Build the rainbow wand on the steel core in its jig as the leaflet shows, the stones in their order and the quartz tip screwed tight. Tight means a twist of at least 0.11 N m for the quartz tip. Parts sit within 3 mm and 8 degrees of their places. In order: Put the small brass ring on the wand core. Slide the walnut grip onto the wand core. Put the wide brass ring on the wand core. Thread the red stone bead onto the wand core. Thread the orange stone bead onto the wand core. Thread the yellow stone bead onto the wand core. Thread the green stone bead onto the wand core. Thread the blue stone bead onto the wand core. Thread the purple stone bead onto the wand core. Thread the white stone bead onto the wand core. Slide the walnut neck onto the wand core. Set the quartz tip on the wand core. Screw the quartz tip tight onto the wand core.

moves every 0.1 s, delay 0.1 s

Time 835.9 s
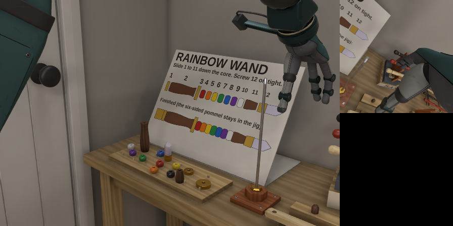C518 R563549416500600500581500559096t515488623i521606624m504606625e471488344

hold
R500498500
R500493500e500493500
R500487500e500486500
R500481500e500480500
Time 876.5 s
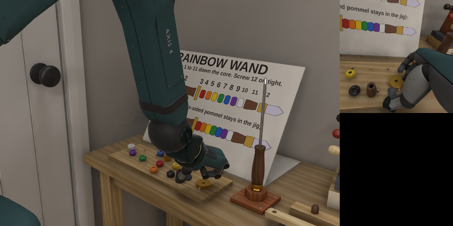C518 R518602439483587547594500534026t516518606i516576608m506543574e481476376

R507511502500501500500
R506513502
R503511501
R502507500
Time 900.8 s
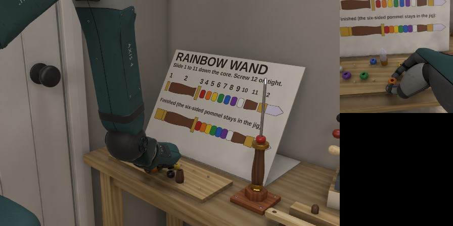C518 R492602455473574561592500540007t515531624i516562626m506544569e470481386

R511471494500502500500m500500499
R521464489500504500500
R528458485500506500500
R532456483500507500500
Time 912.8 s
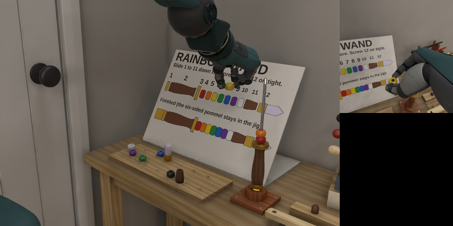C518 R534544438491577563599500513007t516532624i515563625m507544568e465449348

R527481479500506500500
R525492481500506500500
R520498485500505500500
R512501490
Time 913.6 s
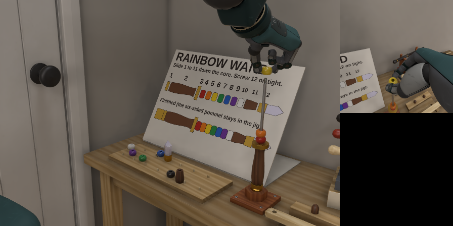C518 R548535427499578563600500502007t516532624i515563625m507544568e465448342

hold
R500500500
hold
R499502501
R499504501
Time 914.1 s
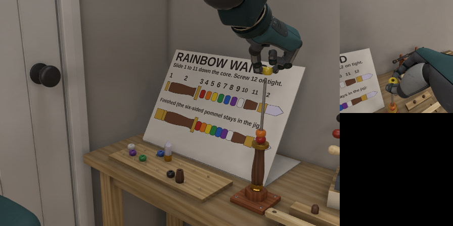C518 R548536427499578563600500502007t516532624i515563625m507544568e465448342

R499506501
R500509500
R500515500
R500521500
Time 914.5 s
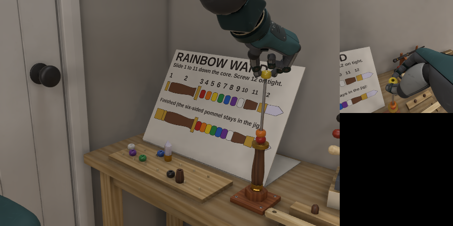C518 R548538427499578563600500502007t516532624i515563625m507544568e466448343

R500530500
R500537500
R500540500
R500537500
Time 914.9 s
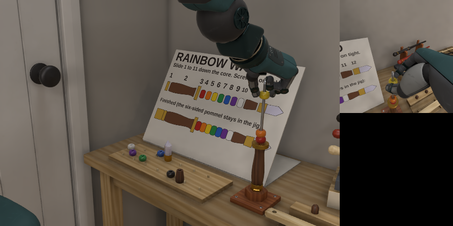C518 R548550427498578563600500502007t516532624i515563625m507544568e471452348

R500529500
R500520499
R500512499
R500507500
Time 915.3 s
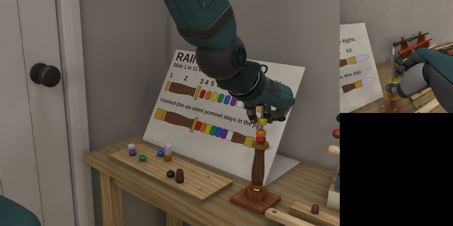C518 R548563427498578563600500502007t516532624i515563625m507544568e477457353

R500504500
hold
hold
hold
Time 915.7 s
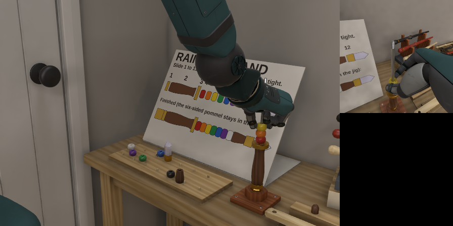C518 R548564427499578563600500502007t516532624i515563625m507544568e478458354

Rt500502500i500498500
Rt501500500i500499500
Rt500498500i500502500
Rt500496500i500504500
Rt500495500i500505500
Rt500495500i500503500m500500501
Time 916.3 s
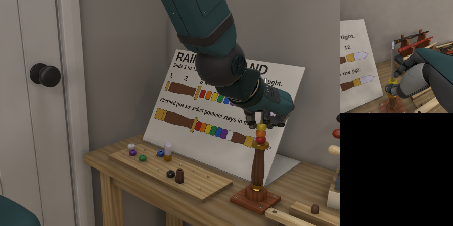C518 R548564427499578563600500502010t516530625i515565625m507544568e478458354

Rm500500502
Rt499498500i500501500
Rm500500502
Rm500500502
R500495497m500500502
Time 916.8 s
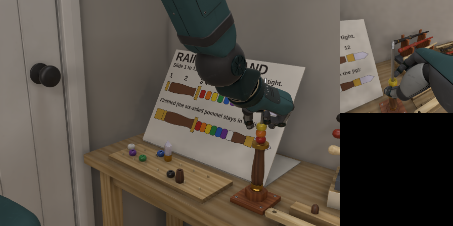C518 R548564427499578563600500502017t515525625i515569625m507544571e478458354

R500486491500501500500m500500502
R500473489500502500500m500500502
R500459492
R500449497m499500502
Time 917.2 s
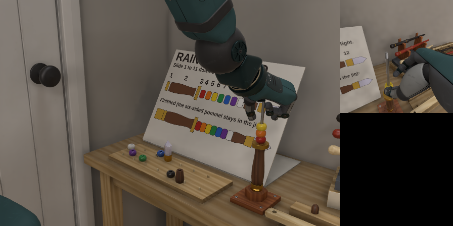C518 R548557424500578563600500500017t515525625i515569625m507544573e475454350

R500443500
R498443503500499500500m500500501
R493446506500498500500
R482458515500495500500
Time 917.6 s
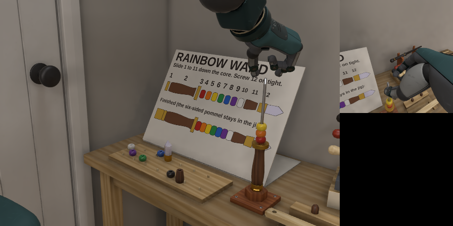C518 R547531424499578563600500501017t515525625i515569625m506544574e462446339

R468477526500492500500
R459494535500490500500
R456503537500489500500
R456511536500489500500
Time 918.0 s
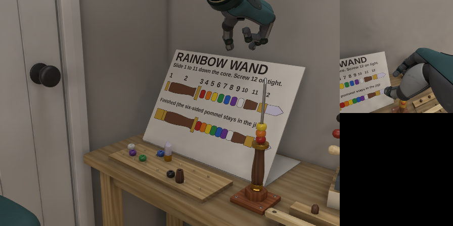C518 R534525434492578562599500512017t515525625i515569625m507544574e457445338

R458523533500490500500
R463535529500491500500
R468544523500493501500
R471548519500494501500
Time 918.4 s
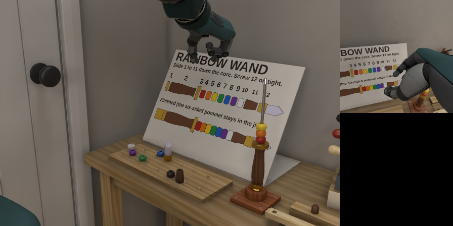C518 R518536447484578560597500526017t515525625i515569625m507544574e457446345

R473550518501494500500
R473550518501494500500
R474550518500494500500
R474549517500494500500
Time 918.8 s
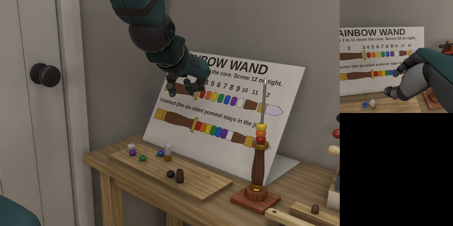C518 R507557454479578559594500534017t515525625i515569625m507544574e462452357

R474549518500494500500
R474549518500494500500
R474549518501494500500
R474545517501494500500
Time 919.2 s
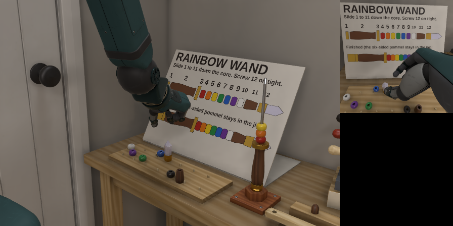C518 R496577461474578557591500542017t515525625i515569625m507544574e465463372

R474540516500495500500
R476532515500495500500
R479526514500496500500
R483519511500497500500
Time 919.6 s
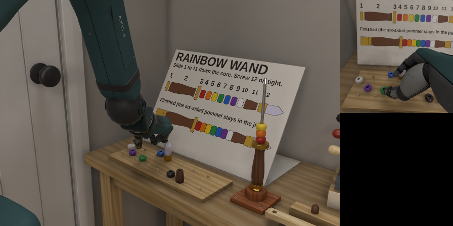C518 R485594469469578554587500550017t515525625i515569625m507544574e464477386

R489511507500498500500
R494505504
hold
R499500500500500500500
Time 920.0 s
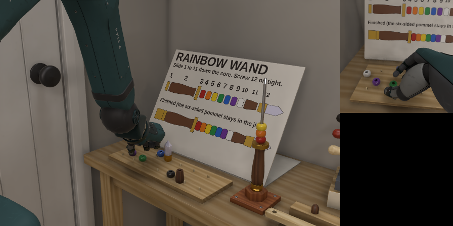C518 R482597471467578554586500552017t515525625i515569625m507544574e463480388

hold
hold
R504505502
R507510504500501500500
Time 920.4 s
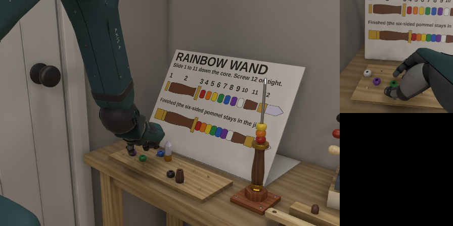C518 R482597471467578554586500552017t515525625i515569625m507544574e463480388

R506513504
R503511502
R501508500
R501505500
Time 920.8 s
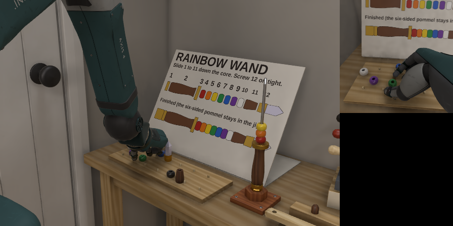C518 R484602472468578554586500551017t515525625i515569625m507544574e465484391

hold
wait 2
Rt500506500i500495500
hold
Rt500506500i500495500
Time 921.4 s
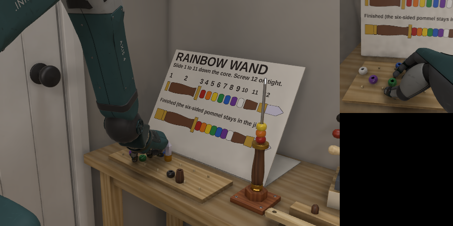C518 R484603472468578554586500551014t516526625i515567626m507544574e465485391

Rt499506500i500495500
Rt499506500i500495500
Rt499502499i500499499
Rt500505498i501495498m500500499
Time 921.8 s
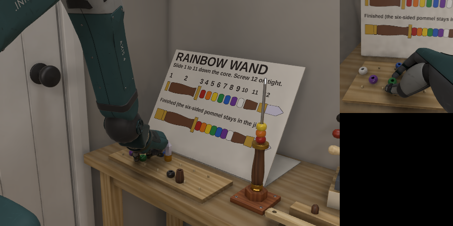C518 R484603472468578554586500551008t516531625i515563626m507544574e465485391

Rm500500497
hold
Rt499505499m500500497
R500498500m500500497
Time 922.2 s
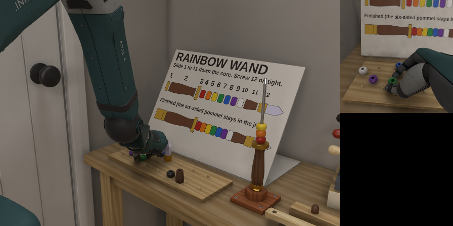C518 R484603472468578554586500551007t516531625i516563625m507544572e465485391

R500493500m500500497
R501486499
R504479497500501500500
R511473491500503500500
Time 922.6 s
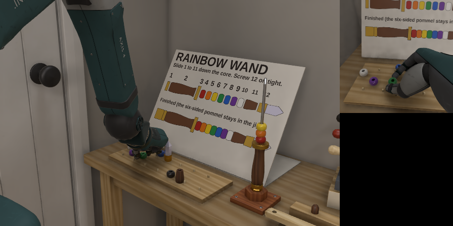C518 R484600472468578554586500551007t515531625i516563625m507544569e465483390

R522467484500505500500
R530463478500507500500
R533461476500507500500
R534461476500508500500
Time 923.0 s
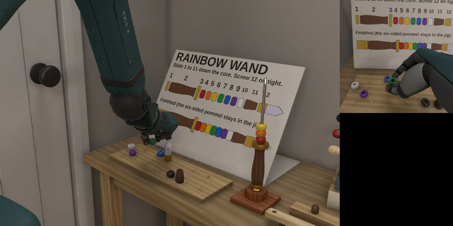C518 R492587466471578556589500545007t515531625i516563625m507544569e466472381

R534461475500508500500
R535461475500508500500
R535461475499508500500t501505498m500500499
R535461475499508500500t501506498i500495499
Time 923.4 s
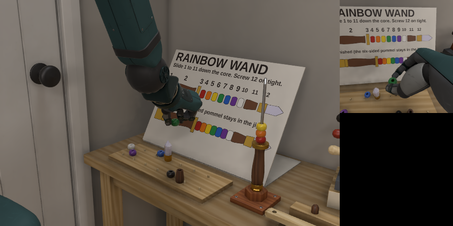C518 R506571456478577559594500535007t515531625i516563625m507544569e467461368

R535461476500508500500m500500498
R535461476500508500500
R535461475500508500500t501505499
R535461475500508500500
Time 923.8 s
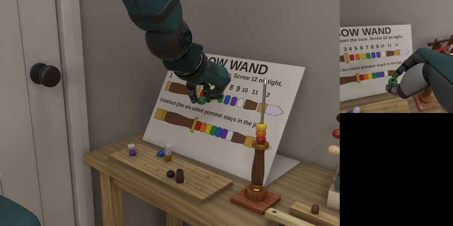C518 R522553445486578562597500522007t516532624i515563625m507544567e465451352

R535461474500508500500
R535466475499508500500
R534474475499508500500t500504499
R532484477500507499500i501496499
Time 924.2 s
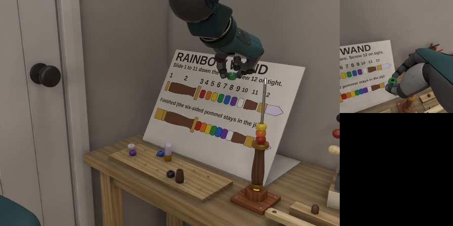C518 R535539436492578563599500512007t517532624i515563625m507544567e463448345

R528493480500506499500m500500501
R522500484500505500500
R514502490500503500500i500496499
R508502494
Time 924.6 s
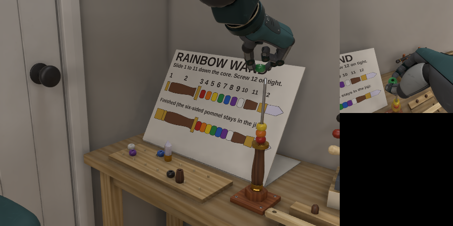C518 R546535428498578563600500503007t517532624i516563625m507544567e464447342

hold
R501501499500500500500
hold
hold
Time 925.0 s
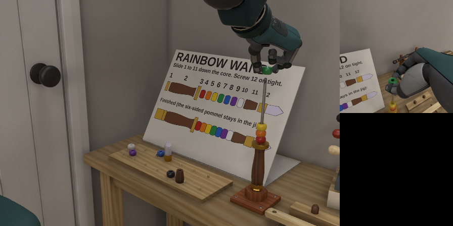C518 R548535427499578563600500502007t517532624i515563625m507544567e465448342

R500502500
R499504500
R499507500
R500509500
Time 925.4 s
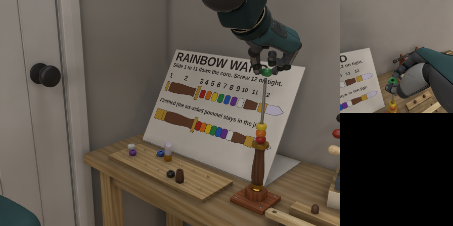C518 R548537427499578563600500502007t517532624i515563625m507544567e465448343

R500517500
R500526500
R500536500
R500542500
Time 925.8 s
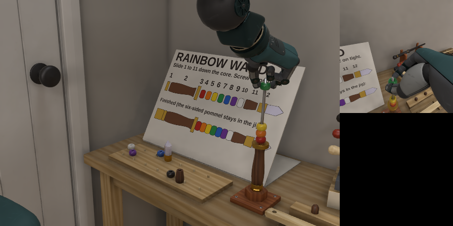C518 R548545427499578563600500502007t517532624i515563625m507544567e468450345

R500537500
R500528499
R500517499
R500511499
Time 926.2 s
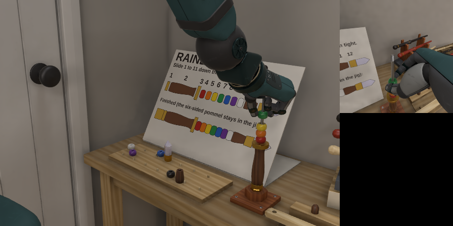C518 R548559427499578563600500502007t517532624i515563625m507544567e475455351

hold
hold
R500500500
hold
